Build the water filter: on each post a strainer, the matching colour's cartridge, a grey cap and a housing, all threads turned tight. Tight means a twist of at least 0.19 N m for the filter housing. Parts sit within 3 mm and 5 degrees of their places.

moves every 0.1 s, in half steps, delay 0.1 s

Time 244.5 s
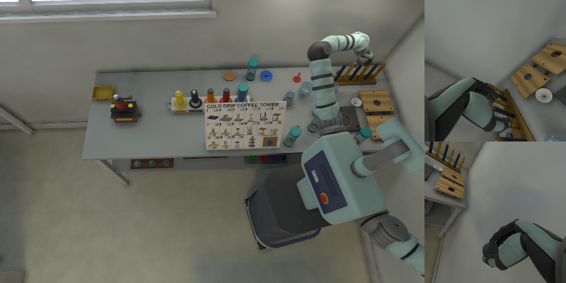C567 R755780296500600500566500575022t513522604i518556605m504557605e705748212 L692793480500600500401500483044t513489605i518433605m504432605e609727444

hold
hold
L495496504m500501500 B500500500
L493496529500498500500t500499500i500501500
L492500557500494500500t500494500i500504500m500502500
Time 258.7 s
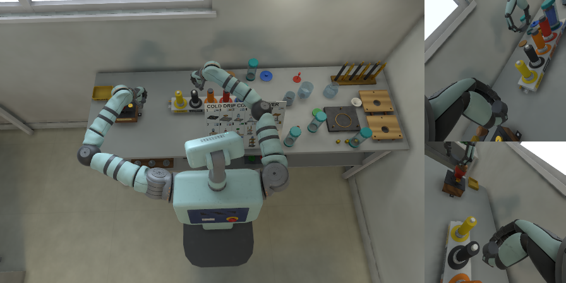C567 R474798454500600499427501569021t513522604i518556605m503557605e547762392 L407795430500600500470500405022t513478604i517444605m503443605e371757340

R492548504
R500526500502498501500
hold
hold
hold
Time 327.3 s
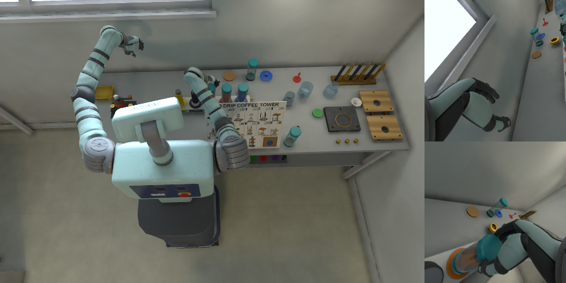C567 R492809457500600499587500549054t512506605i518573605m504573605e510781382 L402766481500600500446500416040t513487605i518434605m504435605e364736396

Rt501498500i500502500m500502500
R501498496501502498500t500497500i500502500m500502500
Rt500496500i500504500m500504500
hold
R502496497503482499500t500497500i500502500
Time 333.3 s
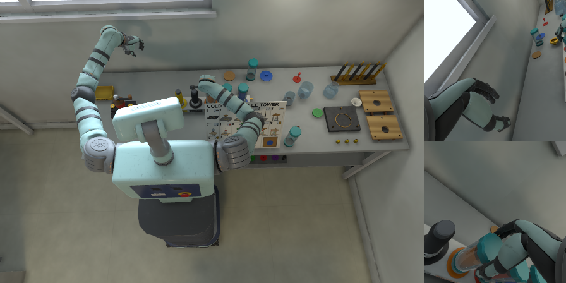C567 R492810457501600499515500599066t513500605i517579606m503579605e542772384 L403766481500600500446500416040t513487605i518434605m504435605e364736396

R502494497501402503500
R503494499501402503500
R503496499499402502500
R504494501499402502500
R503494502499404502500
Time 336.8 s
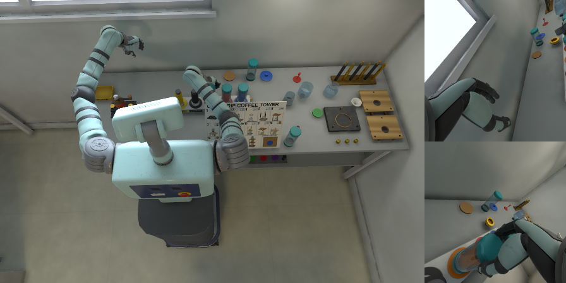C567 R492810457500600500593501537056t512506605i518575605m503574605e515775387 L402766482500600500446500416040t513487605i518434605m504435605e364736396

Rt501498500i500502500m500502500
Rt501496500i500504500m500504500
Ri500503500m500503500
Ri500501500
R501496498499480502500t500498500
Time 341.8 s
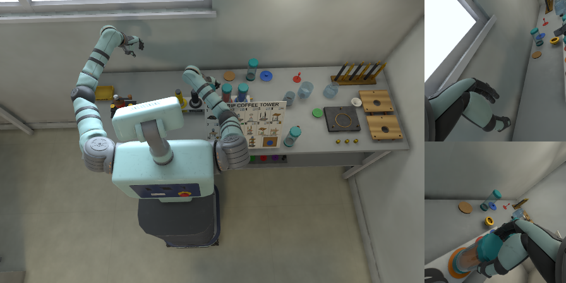C567 R492810457500600500593500536058t513506604i519576605m503576605e514775388 L402766482500600500446500416040t513487605i518434605m504435605e364736395

Ri499503500m501502500
R501498498500492500500i499500500
R501498498499468502500
R504496498498442503500
R505496496498422503500
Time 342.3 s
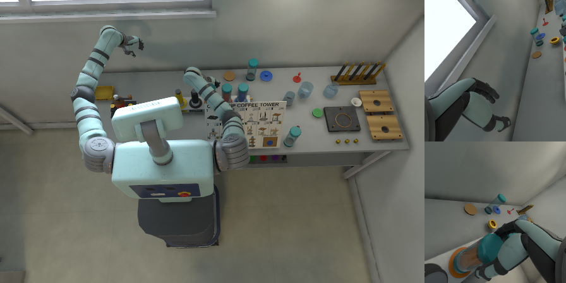C567 R491810457499600500589501546067t513500604i518579605m504579605e518775388 L402766482500600500446500416040t513487605i518434605m504435605e364736396

R503496495498408503500
R503498495498402503500e603464496
R502498497499400502500
R502496497499402502500
R502496497499402502500
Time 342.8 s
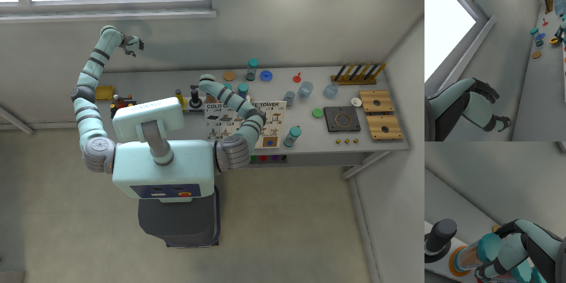C567 R492811457500600497513503599067t513500604i518579605m504579605e544769386 L403766481500600500446500416040t513487605i518434605m504435605e364736396

R501496498499402502500
R503496499499402502500
R504494501501402503500
R503494499501402503500
R502494501501402503500
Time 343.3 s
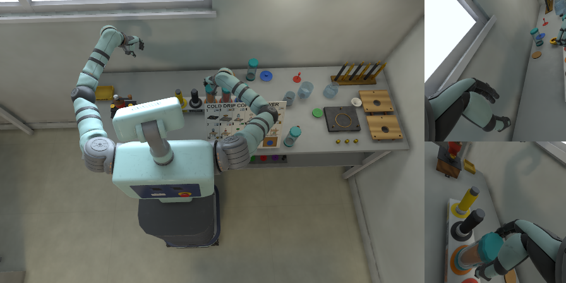C567 R493811456503600497428504569067t513500604i517579605m504579605e555759385 L403766481500600500446500416040t513487605i518434605m504435605e364736396

R500494500501402503500
R500496500501402503500
R500496500499408504500t499505500i500496500m500495500
R498494499499422504500i500490500
R498494496501444503500t500505500i500495500m500495500
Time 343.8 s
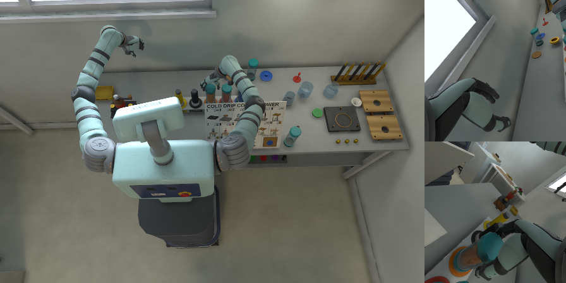C567 R493811457501600500400501493065t513501604i517578605m504578605e542757394 L403766482500600500446500416040t513487605i518434605m504435605e364736396

R501496496500474500500t500505500i500501500m500501500
Rt500505500
Rt500503500i500497500m500499500
Rt500508500i500492500m500495500
Rt501513500i500488500m500493500
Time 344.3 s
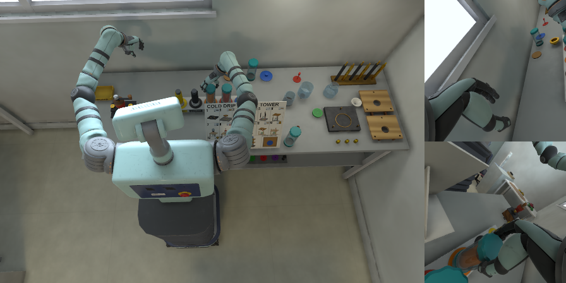C567 R493811457500600500405500468056t512507604i517576605m504576605e533754398 L403766481500600500446500416040t513487605i518434605m504435605e364736395

R499496497t501514499
R499496497500520500500t501515498i500488499m500493499
R502496497500546500500
R503498495502570501500
R502498497502588501500i499489500
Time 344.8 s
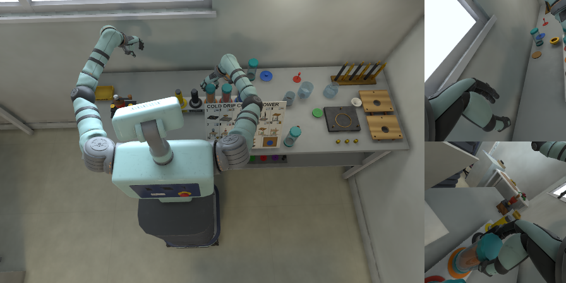C567 R493811457501600499400501492053t512508604i518574605m504573605e539756396 L402766482500600500446500416040t513487605i518434605m504435605e364736395

R501496496500596500500
R501498496500598500500
R499498497502600501500
R498498496502600501500e514512483
R498498496502598501500
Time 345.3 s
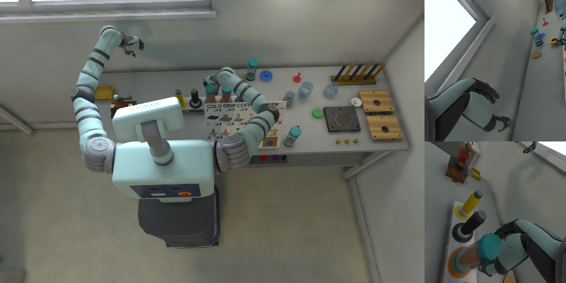C567 R493811457501600499427501568053t512508604i518574605m504574605e556758386 L403766481500600500446500416040t513487605i518434605m504435605e364736396

R499498497500598500500
R498498499500598500500
R498498499501598498500
R498496499501600498500
R498496499501600498500
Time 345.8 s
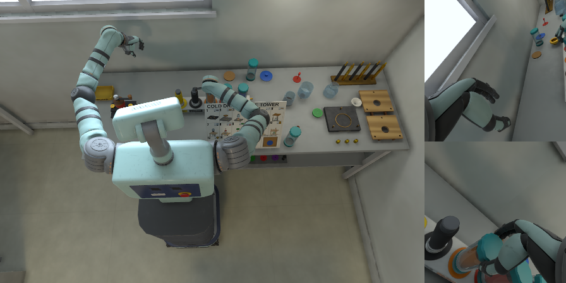C567 R492811457499600500521501598053t512508604i518574605m504573605e548767385 L403766481500600500446500416040t513487605i518434605m504435605e364736396

R498496499499598497500
R498496499499598497500t502513500i500491500m500496500
R498496499499584497500t501506500i500497500m500498500
R499498497499566497500t501500500i500501500m500501500
R499498497498540499500t501499500i500502500m500501500e448492509
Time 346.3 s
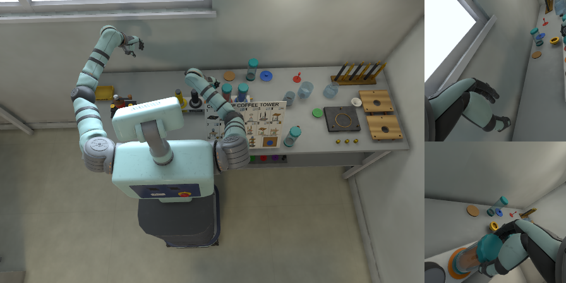C567 R492811457499600500588501547054t511507604i518573605m504573605e520776387 L402766481500600500446500416040t513487605i518434605m504435605e364736396

R498498496498514499500t501499500i500502500m500502500
R501496496t501498500i500502500m500502500
R501496496500500500500t500495500i500504500m500504500
Rt501494500i500505500m500505500
R502496497499484502500i500502500m500502500
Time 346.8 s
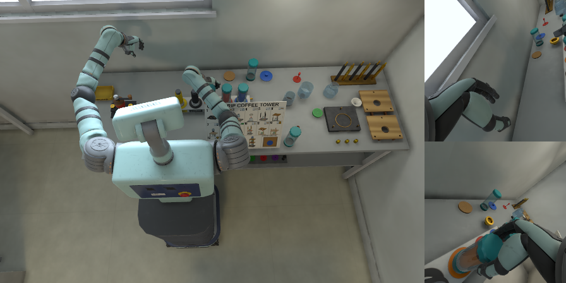C567 R492811457500600500593500536062t512503604i518578605m504578605e514775388 L403766482500600500446500416040t513487605i518434605m504435605e364736396

R502496497498458503500t501498500
R504498498496430507500i500499500
R504498498495408508500e608476499
R505496496497398505500
R503496495496396502500
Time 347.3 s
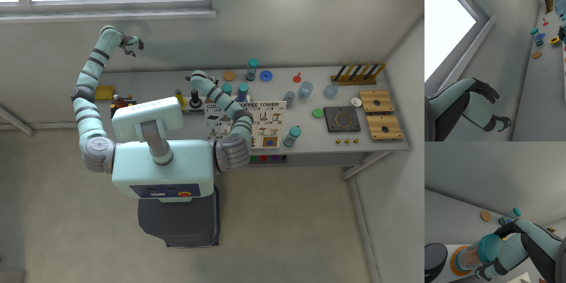C567 R492811457497600496557505582066t513500604i518579605m504579605e531774387 L402766482500600500446500416040t513487605i518434605m504435605e364736396

R502496497499394502500
R501496498499394502500
R501496498499394502500
R504496498501394503500
R503496499501394503500
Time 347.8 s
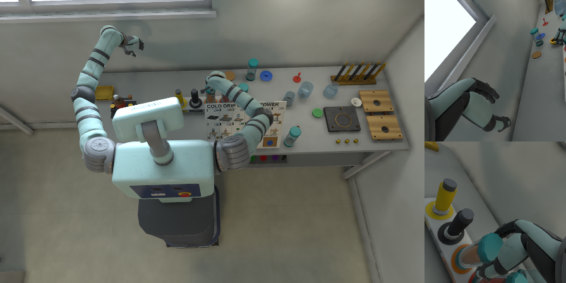C567 R492811456503600493470507595066t513500604i518579605m504579605e551765385 L403766481500600500446500416040t513487605i518434605m504435605e364736396

R502494501499396502500
R502494501501396503500
R502496501503396507500t500501500
R501496498503406509500t500505500i500494500m500495500
R499494497501422510500i500490500
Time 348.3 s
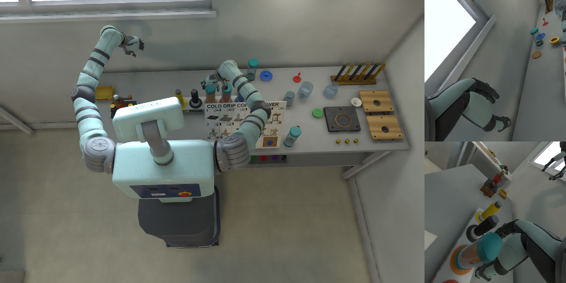C567 R493811457505600498404505526066t513500604i518579605m504579605e548759390 L403766481500600500446500416040t513487605i518434605m504435605e364736396

R499496497500450507500t500505500i500496500m500495500
R499496497501480503500t500505500i500502500m500495500
Rt500505500m500495500
Ri500497500m500499500
Rt500509500i500492500m500498500
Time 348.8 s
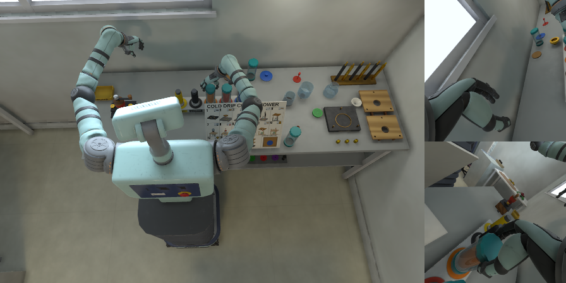C567 R493811457499600500401499487056t513506604i518576605m503573605e539758395 L402766482500600500446500416040t513487605i518434605m504435605e364736395

Rt501514499i500488500m500495499
R501496496501506498500t501519498i500486499m500492499
R501496496501526498500t502530494i499480498m500489498
R502498497500548500500t503533493i499478497m501488498
R502498497500568500500t504535491i499476496m501486497
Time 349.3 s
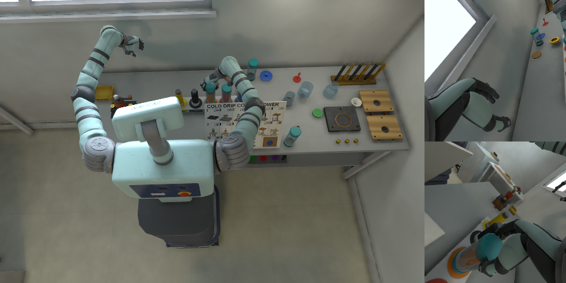C567 R493811457500600500400500501052t512508604i518573605m503572605e542759393 L402766482500600500446500416040t513487605i518434605m504435605e364736395

R501498496500582500500
R501498496500586500500
R501498496500588500500t505534491
R499498494502588501500
R498498496502588501500e497524486
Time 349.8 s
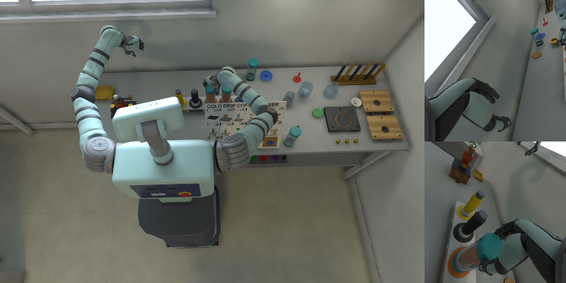C567 R493811457501600499430501572051t512509605i519573605m504573605e555760385 L403766482500600500446500416040t513487605i518434605m504435605e364736395

R498498496500588500500
R498498496500586500500
R497498498500574500500
R497496498501558498500
R497496498501546498500
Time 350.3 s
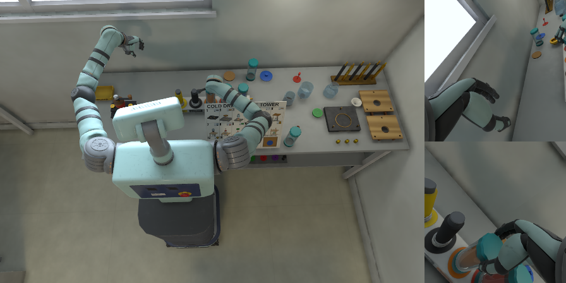C567 R492811457499600499499501600051t512509604i519573605m504572605e550768383 L403766481500600500446500416040t513487605i518434605m504435605e364736396

R498498499500540500500
R499498497500538500500t507535491
R499496497501534498500
R499496497501526498500t509535491m499486498
R499496497500518500500
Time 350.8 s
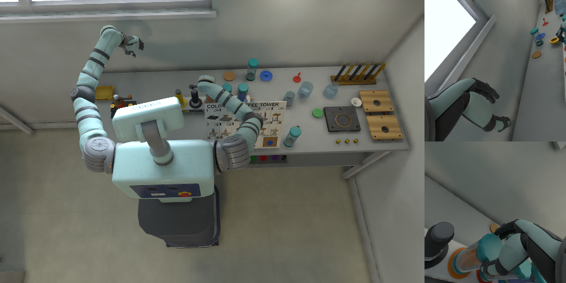C567 R492811457500600500533500595051t509509604i520572605m504573605e541773384 L403766482500600500446500416040t513487605i518434605m504435605e364736396

R499496497500514500500t511535491
R499496497500514500500
R499496497500514500500
R499496497500516500500t512535491i497476497
R499498497501526498500
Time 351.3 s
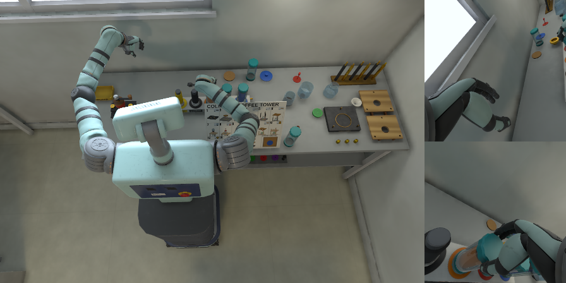C567 R492811457499600500544500590051t509509604i520572605m504573605e537774384 L403766482500600500446500416040t513487605i518434605m504435605e364736395

R499498497499532497500
R499496497500494500500t516535491i497477496m499485497
R502496497
Rt518536490
hold
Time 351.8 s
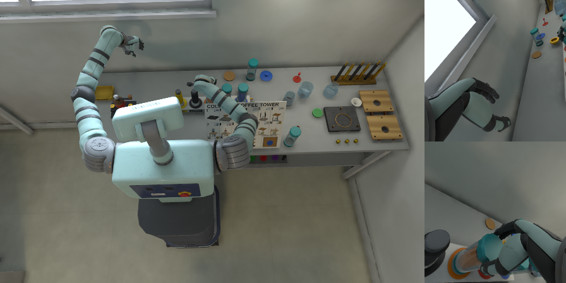C567 R492811457500600501546500589051t509508604i519572606m504573605e536775384 L403766481500600500446500416040t513487605i518434605m504435605e364736396

hold
Rt512528495i498482498m499489499
R499494497t505510500i499494500m500496500
Rt500499500i500501500m500501500
Rt500499500i500501500m500501500
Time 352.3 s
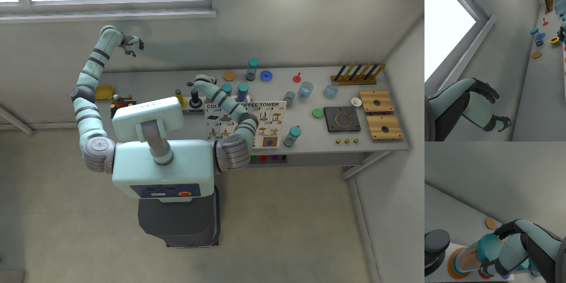C567 R492811457500600500546500589052t509508604i520572606m504573606e536775384 L403766482500600500446500416040t513487605i518434605m504435605e364736396

Rt501499500i500502500m500502500
Rt501498500i500502500m500502500
Rt502494500i499505500m500505500
R501494498t503490500i499510500m500509500
R501478498t503493500i498507500m500507500
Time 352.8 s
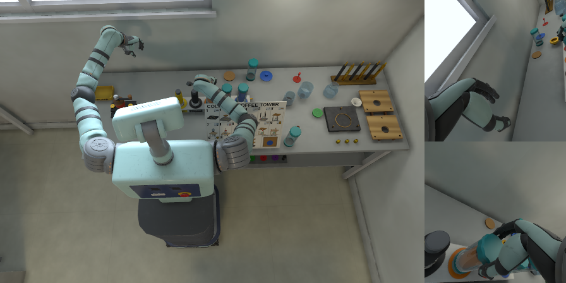C567 R492811457500600500548500588063t510503604i520578606m504578606e535775384 L402766481500600500446500416040t513487605i518434605m504435605e364736395

R502458497
R509442497t501497500i499501500m499502500
R521430497t501498500i499500500m499500500e512482510
R549424494i500499500e533478505
R579424489e549480494
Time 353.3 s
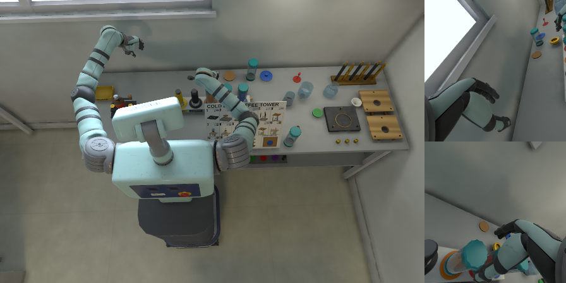C567 R495797457499600501548500588076t512495604i518584606m503584606e537773386 L402766481500600500446500416040t513487605i518434605m504435605e364736396

R599436484e564482482
R609452480e574482472
R613464474
R613474469
R612482464
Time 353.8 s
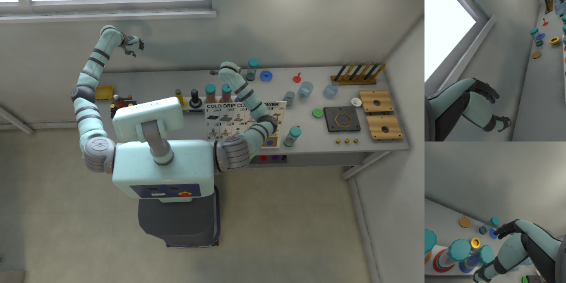C567 R524783451499600501548500588075t513495604i518583606m503584606e555768378 L403766481500600500446500416040t513487605i518434605m504435605e364736396

R611486458500504500500
R610490453500514500500
R608494449498524499500
R604496444498532499500
R601498437498536499500
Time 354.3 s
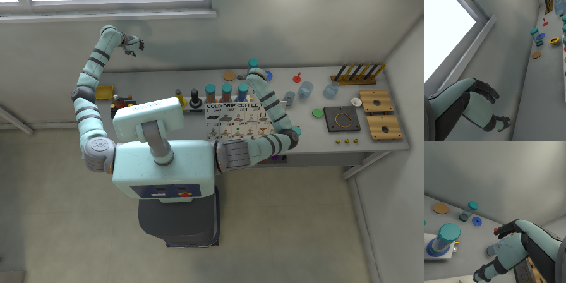C567 R555781439499600501559500581075t513495604i518583606m503584606e574763360 L403766481500600500446500416040t513487605i518434605m504435605e364736396

R598498430498536499500e533486431
R594498426498536499500e527488429
R590500421499538497500e522486426
R587502418499538497500e517488427
R582514415498536499500e508498426
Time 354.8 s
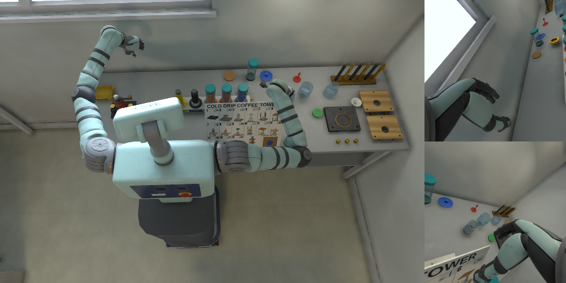C567 R582781419500600501582500557075t513495604i518583606m503584606e583759338 L403766481500600500446500416040t513487605i518434605m504435605e364736396

R575532415498534499500
R565554423498530499500
R554576432498524499500
R536588449498518499500
R518586469498512499500
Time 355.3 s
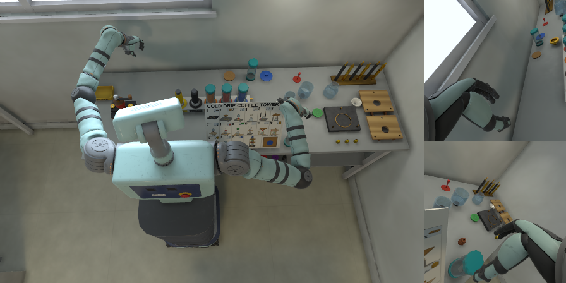C567 R600795399499600500595501533075t513495604i518583606m503584606e582762318 L403766481500600500446500416040t513487605i518434605m504435605e364736396

R508572484
R503552492501502498500
R498526496
hold
hold
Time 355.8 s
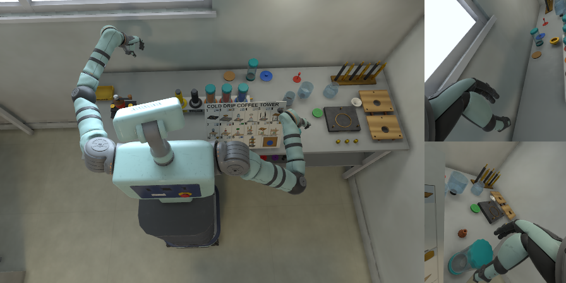C567 R602810396500600500596500529075t513495604i518583606m503584606e578769314 L403766482500600500446500416040t513487605i518434605m504435605e364736396

hold
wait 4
R497514501
R496530499t500503500i500498500m500498500
R497534498i499500500m501500500
R498528499t500507501i500497501m500498500
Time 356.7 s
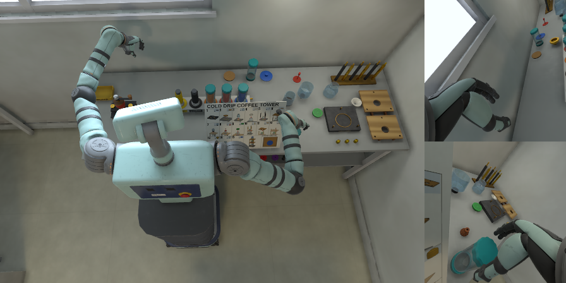C567 R602815396500600500596500529073t513497604i518582606m503583606e577770314 L403766481500600500446500416040t513487605i518434605m504435605e364736396

R498518499t500504500i500497500m500496500
R498506499t500508500i500491500m500490500
Rt500510500i500492499m500489500
Rt500504500i500492499m500490500
Rt500499500i500503500m500500499
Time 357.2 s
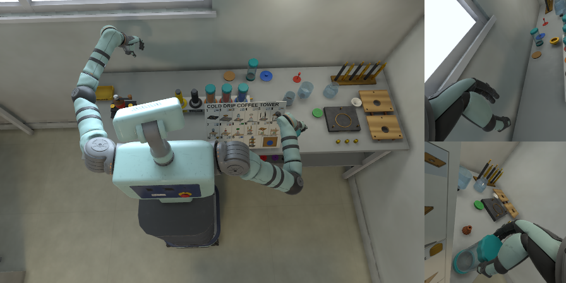C567 R602819396500600500596500529056t513506605i518574606m503575606e576772314 L403766481500600500446500416040t513487605i518434605m504435605e364736396

Rt500505500i500500501m500500499
Rt500513499i500496500m500499499
R499494497t500516499i500491500m500495500
R499482497m500494500
R497464498t501514499i500490500m500492500
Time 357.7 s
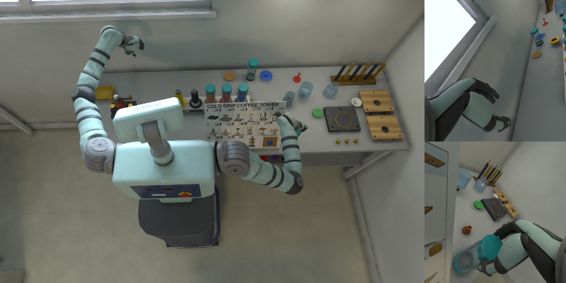C567 R602819396500600500596500529053t513508605i518574606m503575605e576772314 L403766481500600500446500416040t513487605i518434605m504435605e364736396

R497442498
R497422498e518474505
R496398499500498500500i499491499m501493499e525464509
R494380501500496500500e527458513
R489374502500494500500
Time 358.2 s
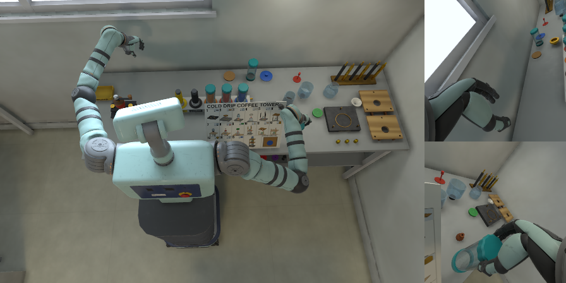C567 R601798396500600501596500530053t513508605i518573606m503573606e579766314 L403766481500600500446500416040t513487605i518434605m504435605e364736396

R483372503498494499500
R478372507498490499500
R472374510500486500500
R461378515499482502500
R449384519499476502500
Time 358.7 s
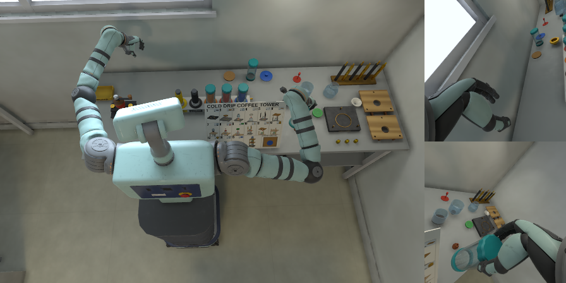C567 R597767398500600500593499537053t513507605i518573605m503573605e588748320 L403766481500600500446500416040t513487605i518434605m504435605e364736396

R432398527500466500500e511428541
R417416536500458500500t500515498
R404446540500450500500
R395472544502446501500
R391486546501444503500e497476553
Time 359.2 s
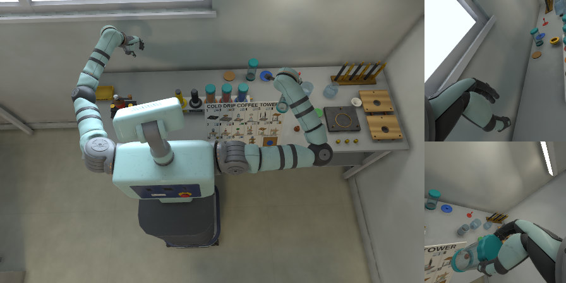C567 R574743409501600500571500571053t513507604i518573605m503573605e591729330 L403766481500600500446500416040t513487605i518434605m504435605e364736396

R391492546501444503500e494480556
R391496546501444503500e491490566
R391496546501442503500e486510577
R390496547502442504500e476532592
R389496549502444504500e466550602
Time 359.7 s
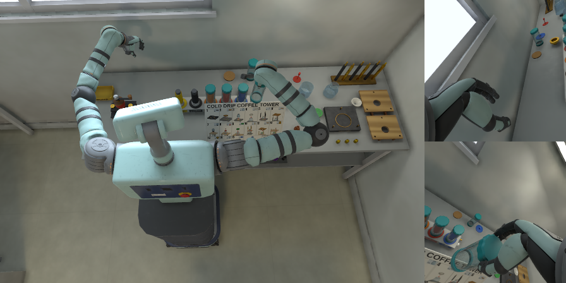C567 R545743422501600499525501597053t513507604i518573605m503573605e589724347 L403766481500600500446500416040t513487605i518434605m504435605e364736396

R387494548503448502500e453550608
R386498547502454501500e441544608
R383496547502472501500e431524605
R382500549e421512602
R380506548e411510595
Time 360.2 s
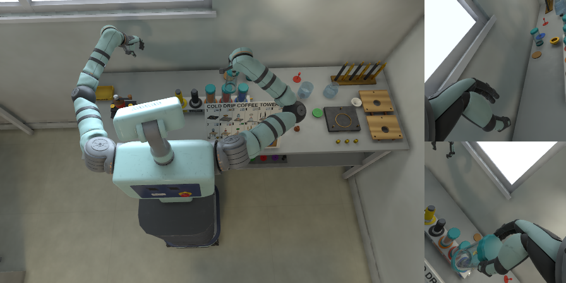C567 R515743436501600499488501599053t513507604i518573605m503573605e575734375 L403766482500600500446500416040t513487605i518434605m504435605e364736396

R380514548e407512583
R384522549e403520571
R389534545e402530558
R397552540
R408568538
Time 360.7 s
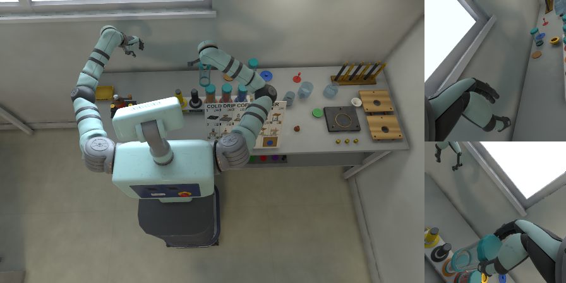C567 R484751450500600499488501599053t513507604i518573605m503573605e550737397 L403766482500600500446500416040t513487605i518434605m504435605e364736396

R429578528
R454582515
R477572506
R490554501
R496528499
